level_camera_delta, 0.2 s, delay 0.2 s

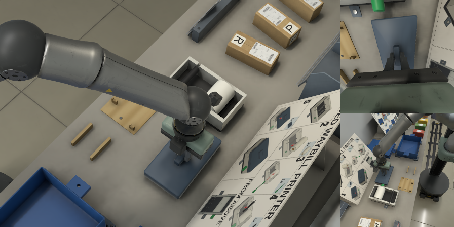R 93 1200 565, 0 100 0, 80 0 -60, 15. Base. Camera 1245, 4 87 49, 100 -5 0

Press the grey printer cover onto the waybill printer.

R500467500501527501485
